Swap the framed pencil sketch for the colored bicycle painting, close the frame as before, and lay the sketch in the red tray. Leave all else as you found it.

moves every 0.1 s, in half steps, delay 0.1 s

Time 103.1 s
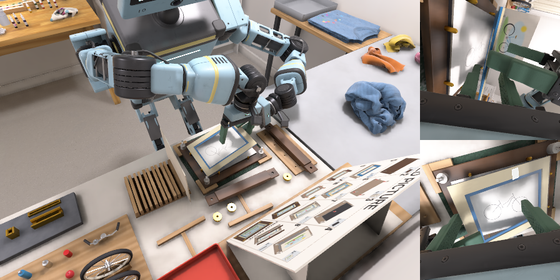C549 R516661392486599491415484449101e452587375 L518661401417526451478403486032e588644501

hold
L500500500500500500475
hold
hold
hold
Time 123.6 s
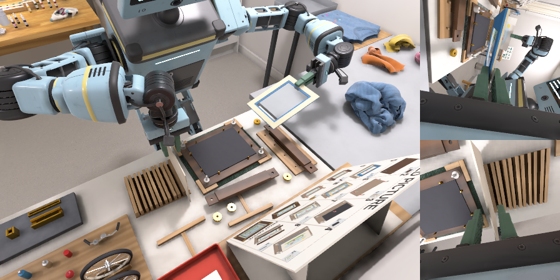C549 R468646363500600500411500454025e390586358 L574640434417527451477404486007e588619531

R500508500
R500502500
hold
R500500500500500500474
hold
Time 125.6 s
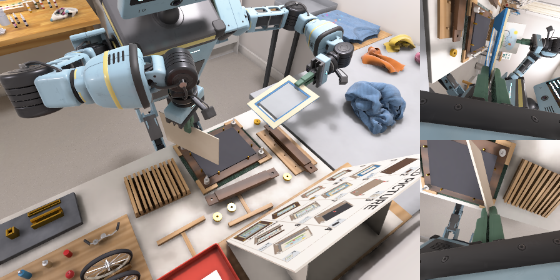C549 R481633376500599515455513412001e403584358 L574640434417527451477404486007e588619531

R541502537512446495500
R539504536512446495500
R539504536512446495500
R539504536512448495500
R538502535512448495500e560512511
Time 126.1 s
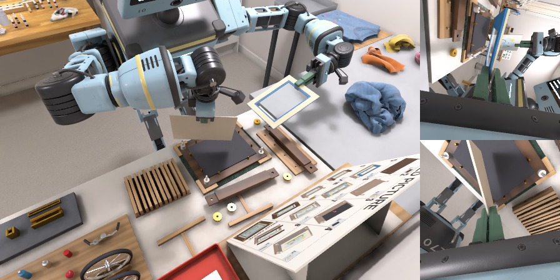C549 R492634387493597525504525403001e418589358 L574640434417527451477404486007e588619531

R536506534512446495500e559516513
R533512530512448495500e557520514
R527530525508460498500e547528510
R520542518505476498500e531526506
R508532509503488499500
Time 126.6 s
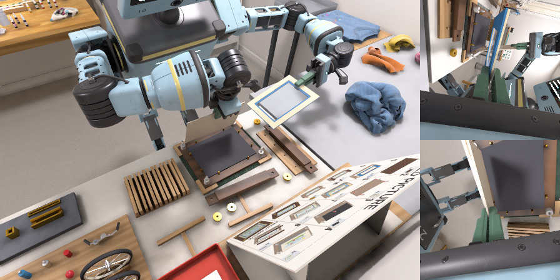C549 R501640395482594529547534419001e435596362 L574640434417527451477404486007e588619531

hold
hold
hold
R502514505
R503526511
R502524508
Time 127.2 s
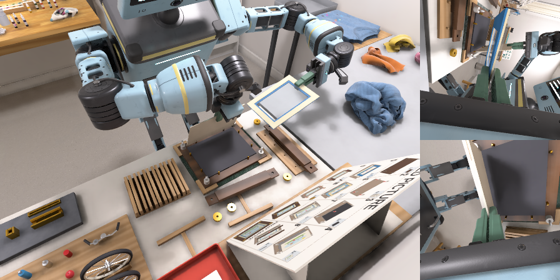C549 R502644396482594529548534419001e436598362 L574640434417527451477404486007e588619531

R501514503
R500508500
R500504500500500500540
R500500500500500500540
R500500500500500500540
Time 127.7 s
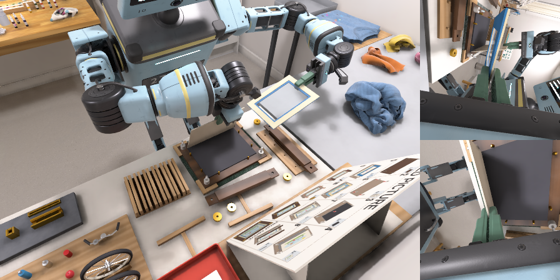C549 R502647397482594529548534419002e436599361 L574640434417527451477404486007e588619531

R500500500500500500531
hold
hold
R502502497
R509516480
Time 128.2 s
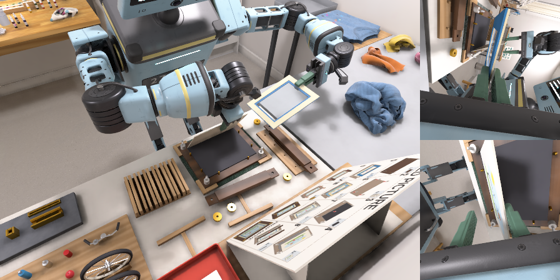C549 R502647397482594529548534419048e436599361 L574640434417527451477404486007e588619531

R518530464502500501500
R523538460
R521542463
R518544469500500500500e511522504
R516546472e513520505
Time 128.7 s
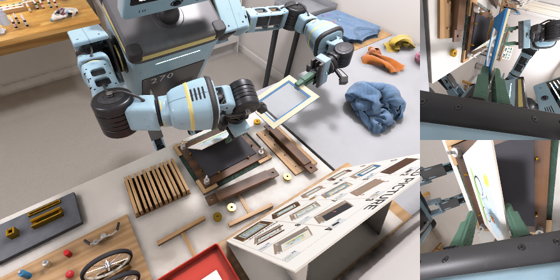C549 R507655389481593530548536420048e440605362 L574640434417527451477404486007e588619531

R513546477502500501500e509522505
R510546483e507524504
R508544486
R506542490500500500500
R504536493
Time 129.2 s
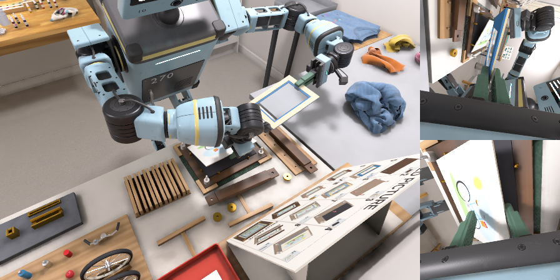C549 R510667383481593531548537420048e443611364 L574640434417527451477404486007e588619531

R503528495502500501500
R503514495
R505504491
R506504490
R505504491
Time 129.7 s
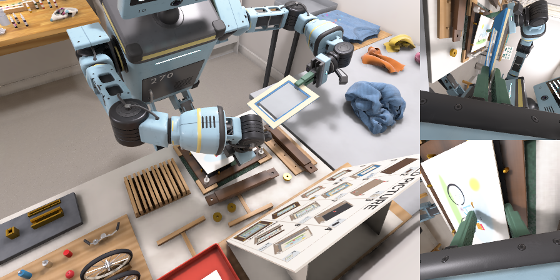C549 R511673381480593532548538421048e445615365 L574640434417527451477404486007e588619531

R505502491
R507496488
R506468490
R504442493e499462502
R501454498e502468501
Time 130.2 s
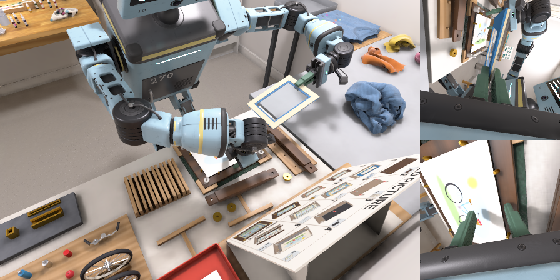C549 R513671378480593532548538421048e447614366 L574640434417527451477404486007e588619531

R500484500e502490501
hold
hold
R500500500
hold
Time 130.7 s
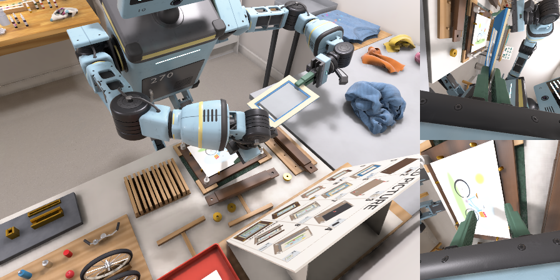C549 R513666378480593532548538421048e447610366 L574640434417527451477404486007e588619531

R496492491497500498500
R481474460491502495500
R470458430484506491500 L488500493
R468456418481506489500 L451508472
R476464420479506488500 L419516452
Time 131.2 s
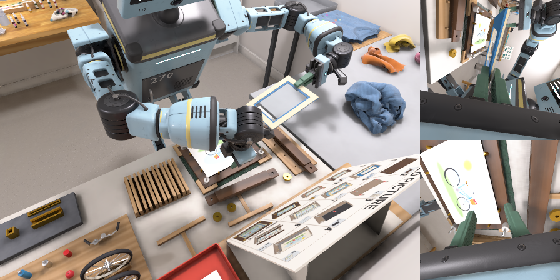C549 R509659367486596524547528416048e441606363 L571641432417527451477404486007e588619531

R493484427476506486500 L407518445
R505506438473508487500e479484493 L406518447
R509526448475508488500 L406518447
R509530459480506491500 L406516447e506538448
R506520478490502494500 L405516444e505538443
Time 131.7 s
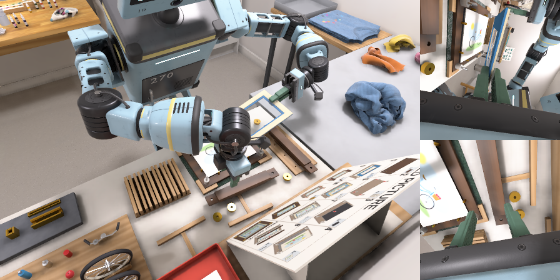C549 R509659350499600503544503410048e433602359 L546646417417527451477404486007e589628523

R501506494 L409518446e502540439
L416522453e500538440
L424526459
L434528463
L448526470499502502500
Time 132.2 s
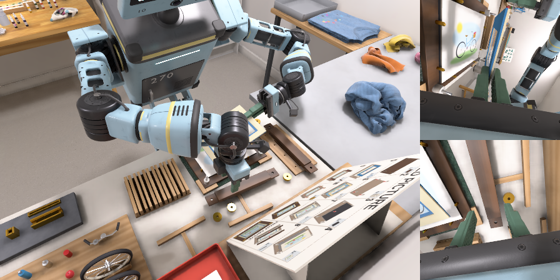C549 R509661348501600500543500410048e432603359 L522653403417527451477404486007e589640504

L474514485
L493504496
hold
hold
L502516501499498502500
L503532502
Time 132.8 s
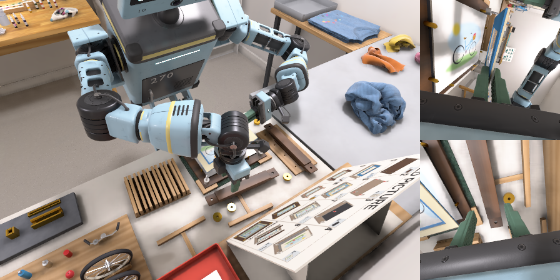C549 R509661348501600500543500410048e432603359 L518655401417526451478404486007e589642501

L502530504
L502518501
L500510500
L500504500500500500540
L500500500500500500540
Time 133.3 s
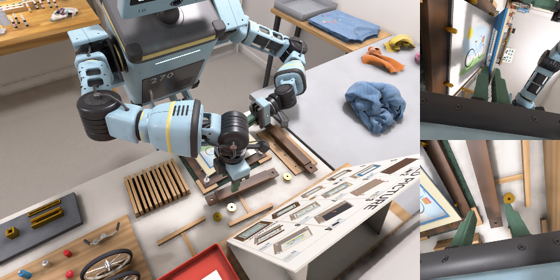C549 R509661348501600500543500410048e432603359 L519661401417526451478403486008e588645502

L500500500500500500540
L500500500500500500533
hold
hold
L500500500501500498500
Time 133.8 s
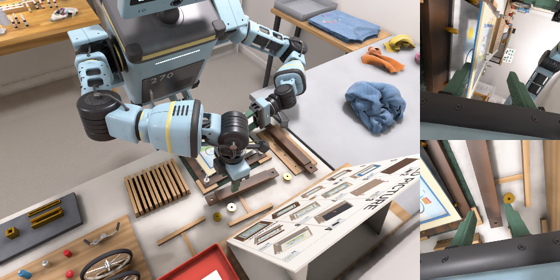C549 R509661348501600500543500410048e432603359 L519661401417526451478403486062e588645502

L495504497510500483500
L490510494520500465500
L488512493523500460500e517442450
L490514494524500458500
L493514496524500458500
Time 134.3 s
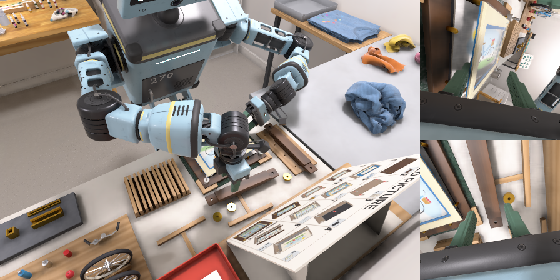C549 R509661348500600500543500410048e432603359 L517663400425548455459412475062e590637495

L495514497524500458500
L497516498524500458500
L498516499524500458500
L498516499524500458500
L500512500523500460500e480460426
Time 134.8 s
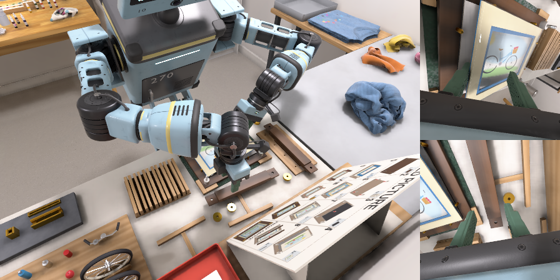C549 R509661348500600500543500410048e432603359 L516668400455585472427447457062e589625473

L503506502514500476500
L507502504
L508504507
L508504507
L508504507
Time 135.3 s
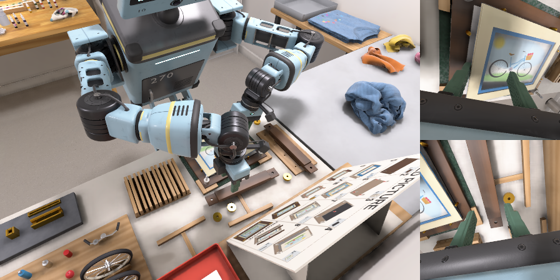C549 R509661348500600500543500410048e432603359 L517669400468593480420462453062e587621468

L510498506
L514472508
L514450508
L509462505
hold
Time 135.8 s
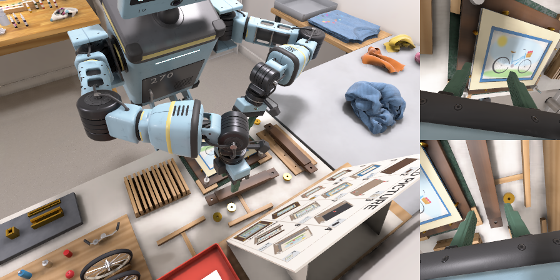C549 R509661348501600500543500410048e432603359 L521664402468592479421462453062e589619472

hold
L500500500
L506498501501500498500
L531486502506500490500
L562476501512502479486
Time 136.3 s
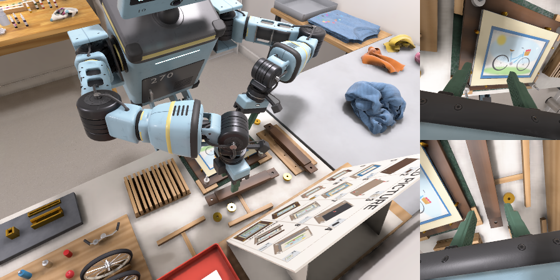C549 R509661348501600500543500410048e432603359 L524661403471594481419465452062e589617472

L582480501516504477500
L593492502513502477500e502476508
L598496502513502477500e506476515
L595496503513502477500
L586506503512502479500
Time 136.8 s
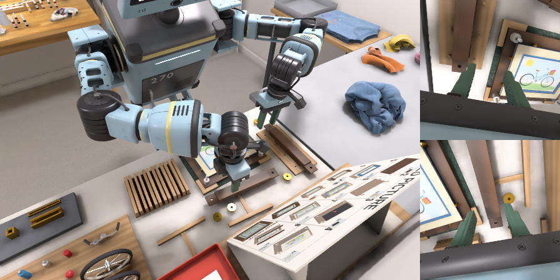C549 R509661348501600500543500410048e432603359 L549658404491599494413490451048e590610474

L573516500510502483500
L544514500506500490500
L513504501
hold
hold
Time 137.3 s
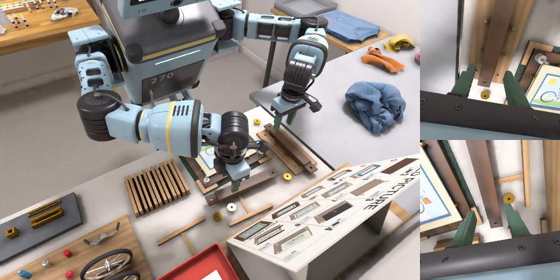C549 R509661348501600500543500410048e432603359 L559660404499600499413499451048e590610475

hold
hold
hold
L498502499
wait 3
R503542499499502502500 L501540494501504498500
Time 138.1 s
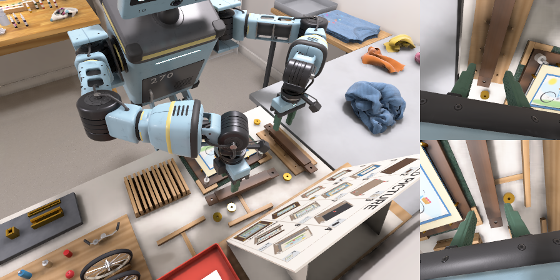C549 R509661348501600500543500410048e432603359 L559661404499600499413499451048e590611475

R505578498 L501576489502508497500
R504570500 L502568492e495522488
R503536499 L502536497
R499514502 L500514500
R499508502 L499508502
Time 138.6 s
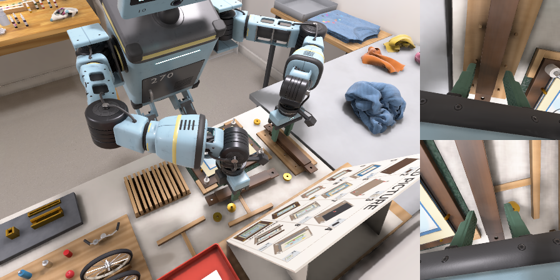C549 R510674348500600500543500410048e434610359 L559673402501600500411501454048e589615472

hold
hold
R500500500500500500476 L500500500500500500476
hold
hold
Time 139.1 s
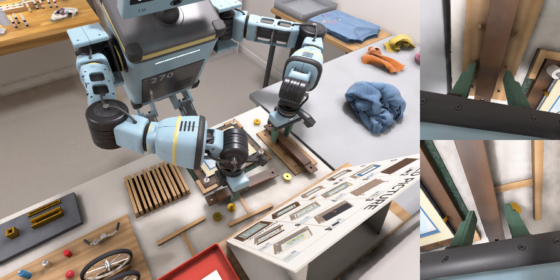C549 R510675348500600500543500410033e434610359 L559674402501600500411501454038e589616473

hold
hold
hold
R500476500500500500490 L500474500
R497452505 L497450498500504500490
R481446533e474464492 L481442485500522500500
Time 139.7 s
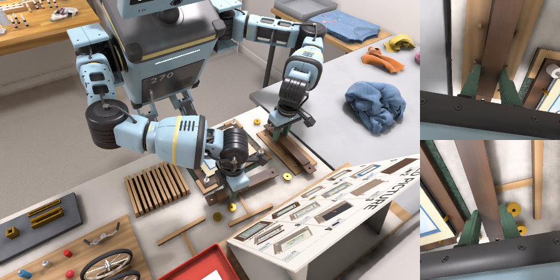C549 R510673348500600500543500410031e434610359 L559672402501600500411501454031e589615473

R465456561500498500500e459464488 L463450472500540500500
R458464575e451468489 L458468469500548500500
R457470579502498501500e459472491 L461486471500550500500
R460484583502498501500 L464498475500550500500
R462496587502496501500 L462500474500550500500
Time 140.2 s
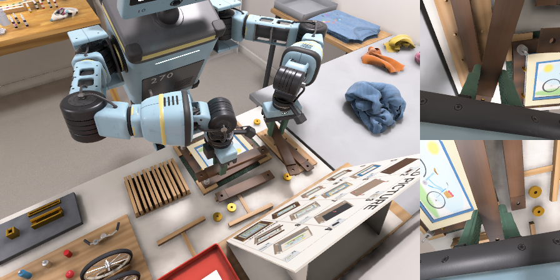C549 R501661363500600499544499410031e424601357 L550662396501600500401501488031e586611464

R461502588502496501500 L463498472500550500500
R461504588502496501500e489492499 L463498472500548500500e481494469
R464506588500496500500e496492500 L462498474499548502500e479496468
R464506588500496500500e502492501 L462498474499550502500e478498467
R462506587e507492504 L462500474500550500500e474496465
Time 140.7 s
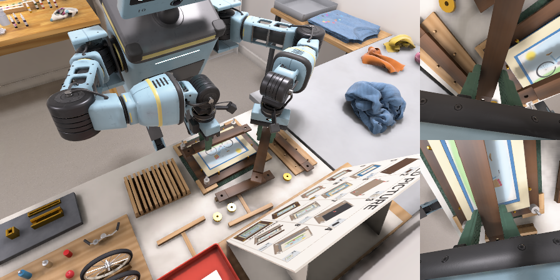C549 R490662387500600499547499412031e419599356 L540661388500600500407500536031e580610454

R465506581502496501500e513492505 L463498472498550499500
R481512549e514502503 L463498472498550499500
R498516515502496501500 L464498475500548500500
R505512498500496500500 L463498472500548500500
R504510498500496500500 L465504476500546500500
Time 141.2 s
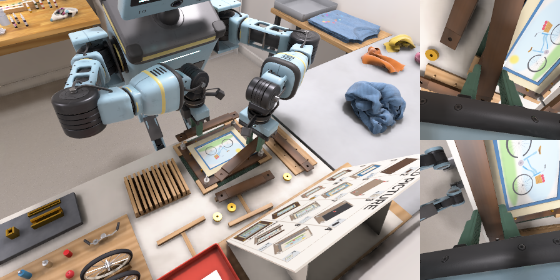C549 R483664403500600500550500413031e422598357 L530661381500600499434501575031e573610445

L481506485500526500500
L498514495
L505514498499498502500
L504508500499496502500
hold
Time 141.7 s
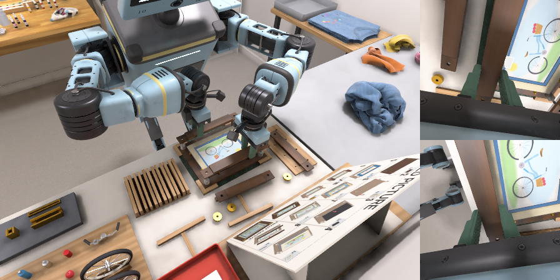C549 R484665403500600500552500414031e422599357 L526663377500600499451500587031e570612441

hold
R496498502500502500500 L493500501500502500500
R494498503500504500500 L490502501
R497502501 L496506500
R503508499500498500500 L501510498500498500500
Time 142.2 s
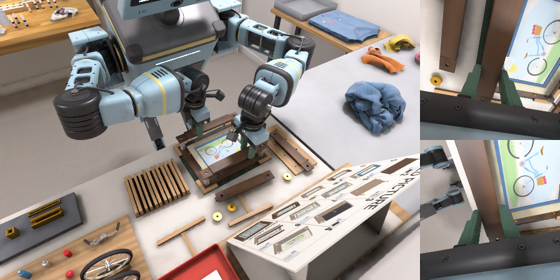C549 R483665403500600500550500414031e422599356 L525664377500600499450500587031e569612441

R504510500 L503510499
R502510501 L503508499
R500512500 L500512500e498498499
R500516500 L500516500
R501514503 L503514499
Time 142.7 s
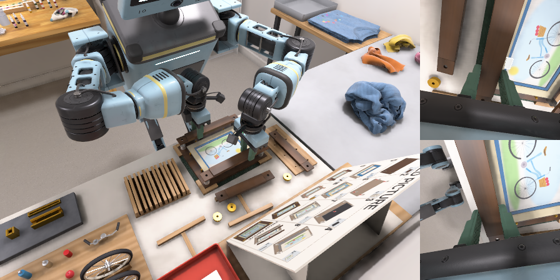C549 R484668403500600500551500414031e423600356 L525667377500600499450500586031e569613441

R501512503 L503512499
R499506497 L497506501
R498504495 L494504503
R502504497 L498504503
R504502500 L501504503
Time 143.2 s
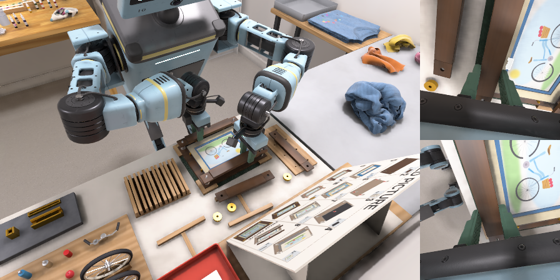C549 R483671403500600500551500414031e423602356 L525669377500600499450501586031e569614441

R501502503 L500504500
R496504502 L498504495
R496508502 L500506496
R499510502 L501510498
R499508502 L501510498
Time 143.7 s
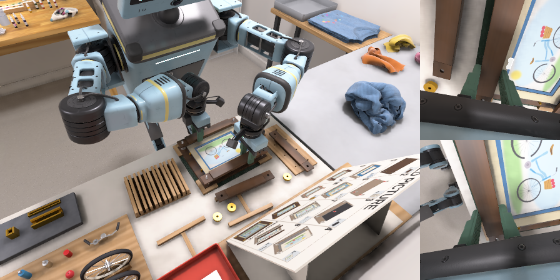C549 R483672403500600499551500414031e423602356 L525671377500600500450500587031e569615440

R498506503
L502504497
hold
hold
R498504503502500501515 L502504497500498500515
hold
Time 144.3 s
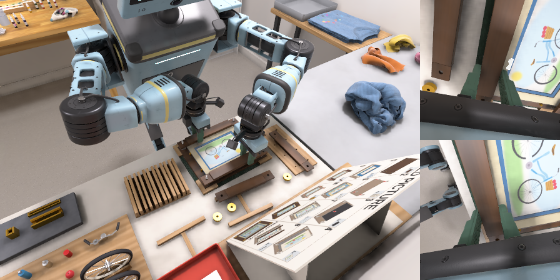C549 R483673403500600499551499414031e423603356 L525672377500600500450500586031e569616440

hold
hold
hold
hold
hold
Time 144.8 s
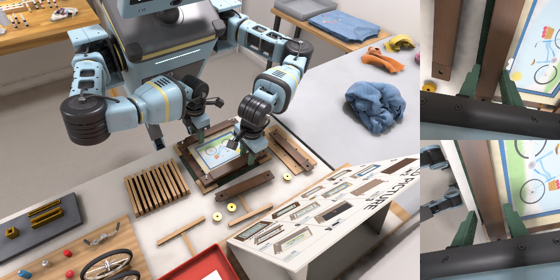C549 R483673404500600500551500414046e423603356 L525672377500600500450500586041e569616440

hold
R501478498500500500503 L503478502500490500500
R504440493500502500500 L509440505500470500500
R517432475 L524432511500452500500
R535458446500502500500 L538460519500444500503e525476525
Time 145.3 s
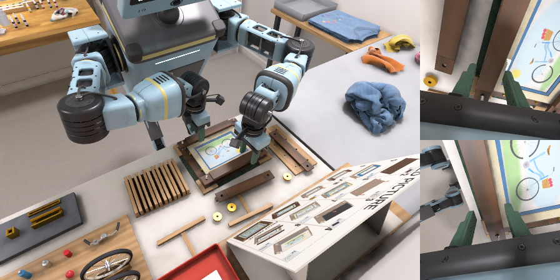C549 R484665402500600500551500414049e422599356 L527664377500600499437500577046e571612442

R549484426502504501500e503498502 L549488523500440500500e530484533
R552494421500504500500e508500502 L557498525501438498500e533494539
R550498420500504500500e512504502 L559498526500438500500
R550500420500504500500e519508504 L558500528500440500500
R552498421498504499500 L558498528500440500500
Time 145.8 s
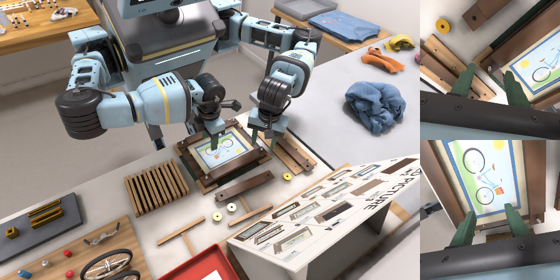C549 R496661384500600501548501412049e424599357 L540661383500600500406500535049e578610450

R552498421 L558500528502440501500
R553500419498502499500 L558500528502438501500
R553500419499504497500e540508514 L558500528501438498500
R550506425499504497500e546510517 L556506527501442498500
R543518432498504499500e549516519 L551518524500448500500
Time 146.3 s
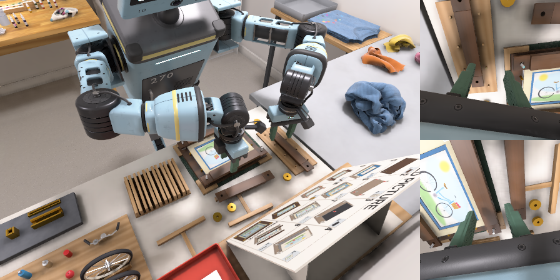C549 R511661363500600501545501411049e433602360 L556661391500600500403500477049e585610462

R532520452 L537520516500464500500
R515510478 L517510507500484500500
hold
hold
hold
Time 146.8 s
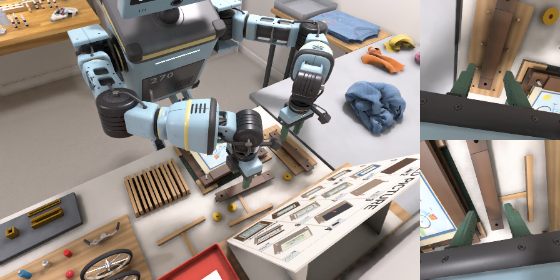C549 R518664352500600500543500410049e441605363 L564664395500600500413500451049e588612468

hold
hold
R503500499
hold
hold
